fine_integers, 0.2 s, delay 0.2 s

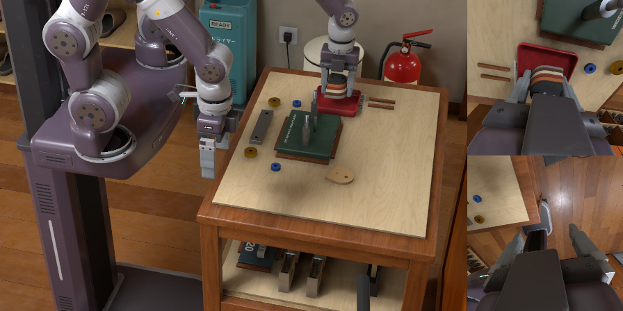R 299 -175 194, -1 0 -100, 0 -100 0, 94. L 482 366 59, 0 0 -100, -100 0 0, 57. Base. Camera 659 -1408 1162, -20 77 -60, 97 25 -1
29890,-17455,19444,31393,-1,-92,9400,48208,36570,5913,22170,-22218,14,5674,0,0,0

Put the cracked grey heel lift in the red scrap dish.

29885,-17448,19447,31397,-1,-96,9400,48212,36874,3611,22168,-22215,7,4679,-22,-6,-1
